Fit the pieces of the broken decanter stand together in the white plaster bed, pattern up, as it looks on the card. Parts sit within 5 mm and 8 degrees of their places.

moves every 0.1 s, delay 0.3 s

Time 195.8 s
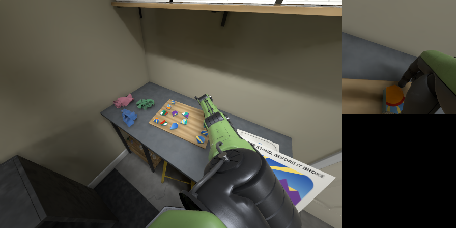C546 R575672410501600499587500549036t515511624i515582625m506544575r490540566e550601322 E460545

Rt500504500i500496500m500500499
Rt500501500i500498500m499500500
Rt501501500i501497500
Rt501507499i501491499m500500498r500500498
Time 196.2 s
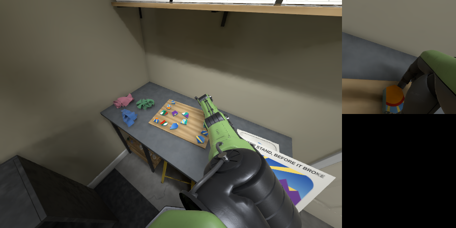C546 R575672410501600499587500549027t515517624i515576625m507544575r490540566e550601322 E460545

Rt501511498i501488498m500500497r500500497
R499494486i501488498
Rt500512498i501488498m500500497r500500497
R499491486m500500497r500500497
R500486486499500499500m500500497
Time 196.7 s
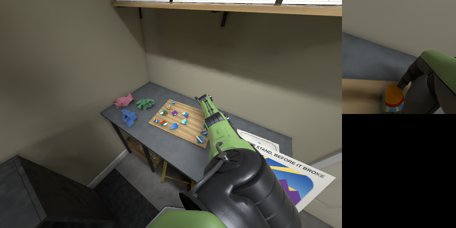C546 R575672410501600499587500549026t515518624i515574625m506544572r490540564e550601322 E460545

R501480486m500500497r500500497
R501478486498500499500
R500482486499501499500m500500497r500501497
hold
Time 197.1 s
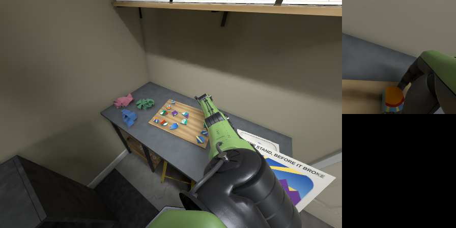C546 R575671410501600499587500549025t515518624i515574625m506544569r490540561e550601322 E460545

Rm500500497
Rm500501498r500501499
R500494486e499499503
R500489486e499494503
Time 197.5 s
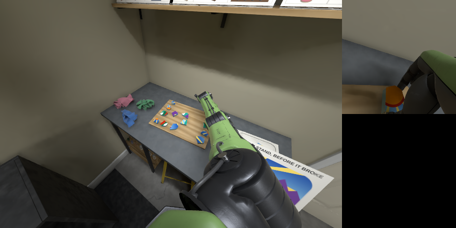C546 R575667410502600497587499549025t515518624i515574625m506544566r490541558e551600322 E460545

R500481485m500501499r499501499e498485503
R501473485e498475503
R501470484e498472503
R501473485e497474503
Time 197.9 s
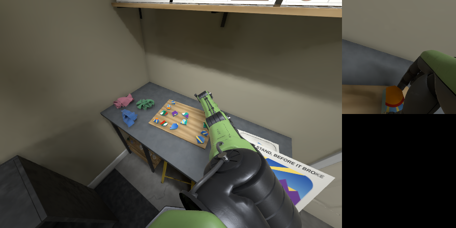C546 R575666410503600497587499549026t515518624i515574625m506545564r490542557e551600322 E460545

R500479485e497480503
R500488485
hold
hold
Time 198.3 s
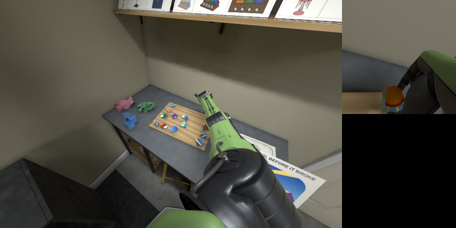C546 R575666410503600497587499549026t515518624i515574625m506545563r489543556e551600322 E460545

hold
R501492486501499500500
R505486492504496498500
R509479499508493496500
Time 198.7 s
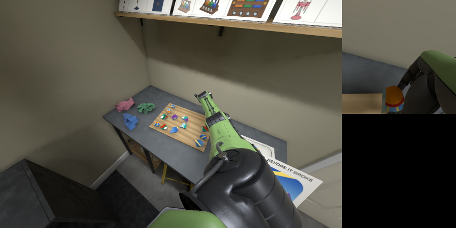C546 R575667410503600497587499549026t515518624i515574625m506545563r489543556e551600322 E460545

R514472504512488493500
R517468507515485491500
R519467505516482489500
R520470502515480488500
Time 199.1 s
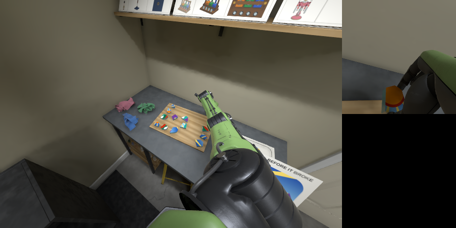C546 R577663413506600502585494553026t515518624i515574625m506545563r489543556e554601320 E460545

R521477497513477487500
R522484492510476488500
R525493485506476488500
R528500480503476489500
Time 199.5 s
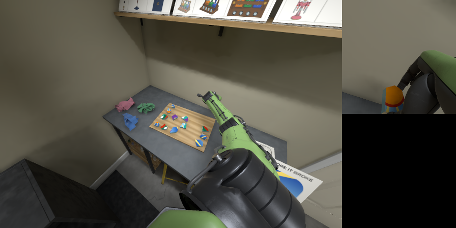C546 R583653420517595525567470568026t515518624i515573625m506545563r489543556e568602313 E460545

R531508474499476489500
R534515469495477490500
R536521460493479492500
R536523450491481495500
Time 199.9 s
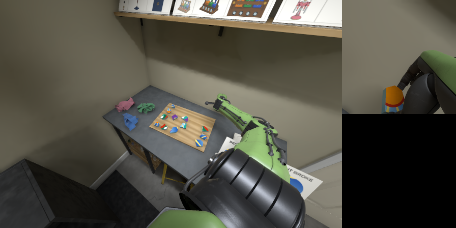C546 R592650419520589541535454582026t515518624i515573625m506545563r489543556e586594305 E460545

R537519442489483496500
R538514437487485497500
R536508434487487498500
R533504434486489499500
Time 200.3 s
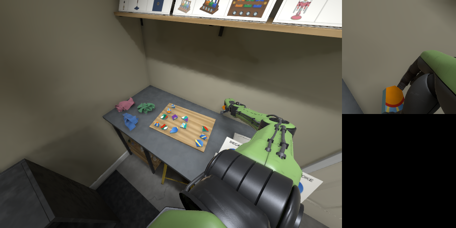C546 R607657410518591538502461592026t515518624i515573625m506545563r489543556e592587301 E460545

R530502433486491501500
R526501432486492502500
R520503429487494504500
R513506429488495505500
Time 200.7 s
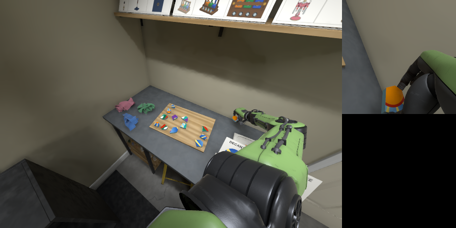C546 R625666391515596524483478596026t515518624i515573625m506545563r489543556e597584297 E460545

R503509434490496506500
R495510442493497506500
R489509454495499506500
R486506465497500505500
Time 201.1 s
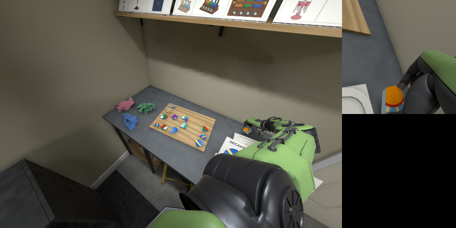C546 R637670367509599507474495596026t515518624i515573625m506545563r489543556e600583292 E460545

R486500478
R489494486
R490491490500500500500
hold
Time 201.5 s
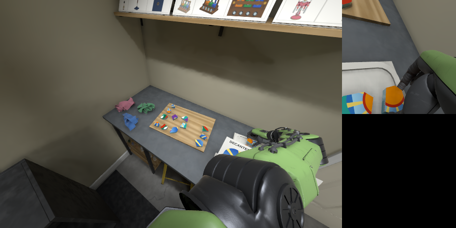C546 R638678351501600499472501596026t515518624i515573625m506545563r489543556e602587286 E460545

hold
R492493490501500499500
R492496490502500498500
R492497490
R491497490502500498500
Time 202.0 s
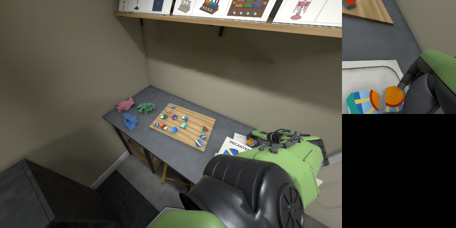C546 R637678350500600499471501596026t515518624i515573625m506545563r489543556e602587285 E460545

R491495489501500499500
R490494488
R490492487500500501500
hold
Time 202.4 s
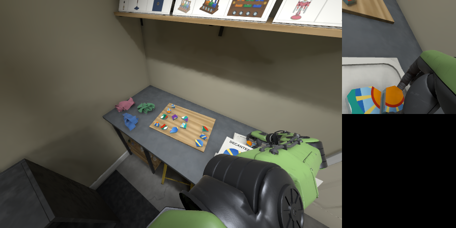C546 R637681350502600501471500596026t515518624i515573625m506545563r489543556e602589284 E460545

hold
hold
R491492490t500506499i501494499
Rt500501500i500500501
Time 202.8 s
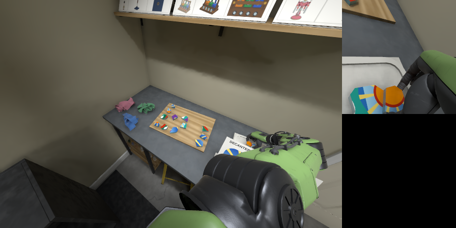C546 R637681349501600500471500596026t515518624i515574625m506545563r489543556e602589284 E460545

Rt500498500i500502500
Rt500497500i500502500
Rt500495500i500503499
Rt500495500i500503500
Rt500495500
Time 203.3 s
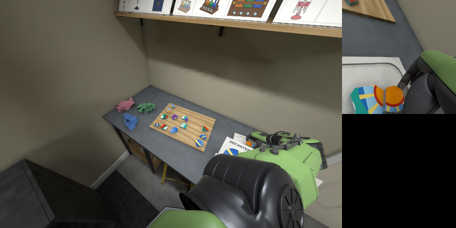C546 R637681349501600500471500596028t514517624i515576626m506545563r489543556e602589284 E460545

hold
Rt500497500
hold
R492490491500500500500
R492486491499500501500
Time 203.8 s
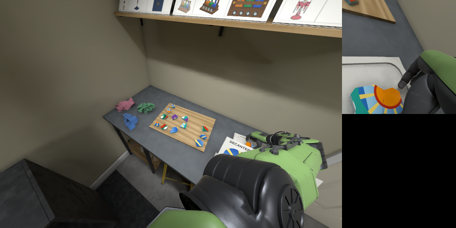C546 R637681349501600500471500596036t514512624i515579626m506545563r489543556e602589284 E460545

R492482491499500503500t501502500i500501500m500499503r500499502
R491478491499500504500m500499506r500499505
R491479491499499504500r500499506
Rm500500506r501499506
Rm500500505r501499505
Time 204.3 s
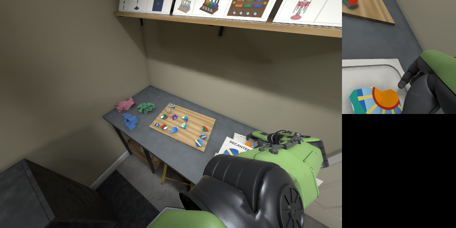C546 R637678349498600499471501596036t515511624i515580626m506545564r489542557e602588284 E460545

Rm500499505
R491492491r500499502
R491489498501501498500t500497501i500504500
R490484509502501496500r500500501
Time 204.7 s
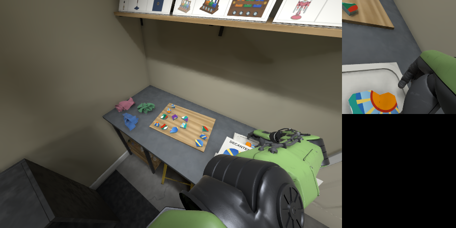C546 R637676349495600497470501595034t515513624i515580626m506544572r490541564e603587285 E460545

R485481524503501494500t500497500
R478479536505501492500
R469480542506502492500
R460483543508502493500
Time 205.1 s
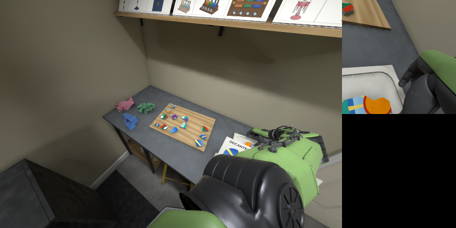C546 R637674354498600499470501596038t515510625i515583626m506543574r490540566e602586287 E460545

R452486539509503494500
R447486534510504496500
R444486528510505498500
R442485523511506500500
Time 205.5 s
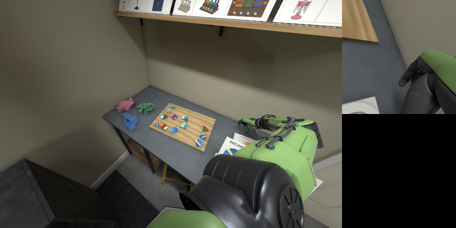C546 R626670375508599507473495596039t515509624i515584626m506543574r490540566e600580294 E460545

R441483517511507501500
R440480512511508502500
R440477508511509503500
R441475503511510504500
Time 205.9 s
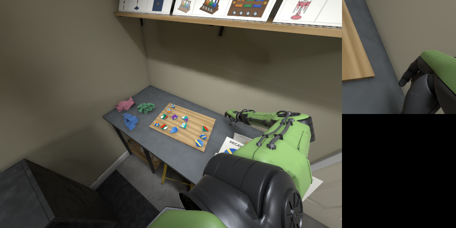C546 R604668392511597520480483596039t515509624i515584626m506543574r490540566e598578299 E460545

R444473499510512506500
R446472495510513507500
R450472491509514508500
R453474488508515509500
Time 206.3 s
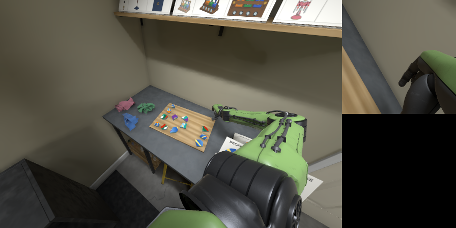C546 R579661401510594532494469595039t515509624i515584626m506543574r490540566e596580301 E460545

R457477487506517510500
R460481486504518511500
R462487486501520513500
R465494486498522514500
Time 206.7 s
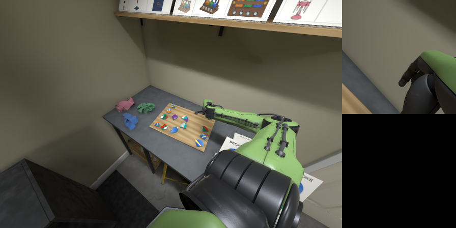C546 R558649402506591540518459590039t515509624i515584626m506543574r490540566e593585302 E460545

R468505485494523515500
R471516484490523514500
R475527483488521512500
R478533482487517510500
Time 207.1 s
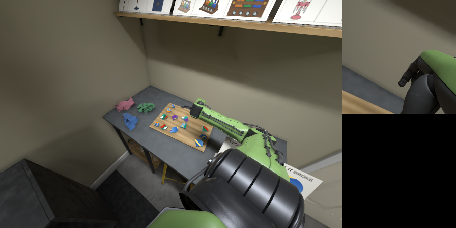C546 R543644396501592538550467580039t515509624i515584626m506543574r490540566e584602301 E460545

R483534483488514508500
R486530485490510505500
R491520489493507503500
R495509494
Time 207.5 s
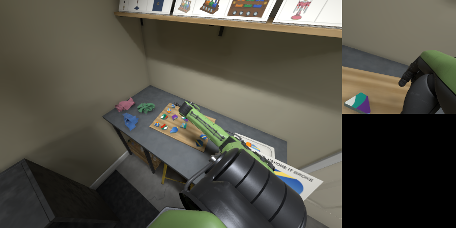C546 R533655389493597522574490566039t515509624i515584626m506543574r490540566e566617301 E460545

R498503498
hold
hold
hold
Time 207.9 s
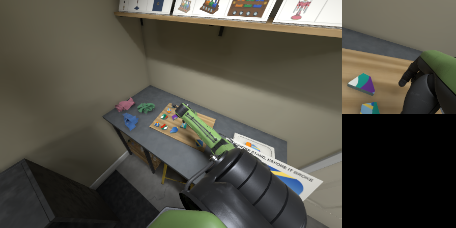C546 R530662386491599515580498560039t515509624i515584626m506543574r490540566e559621300 E460545

hold
hold
R499501499
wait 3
B500500505
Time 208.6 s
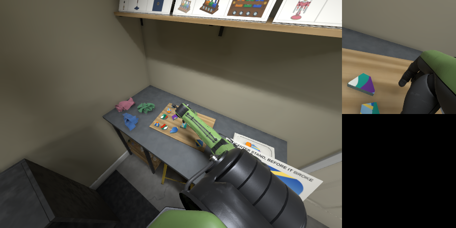C546 R530662386491599515580498560039t515509624i515584626m506543574r490540566e559621300 E460545

B500500518
R497500499 B500500537
R496500499 B500500554
R495500499 B500500563
R496500498500500500500 B500500563
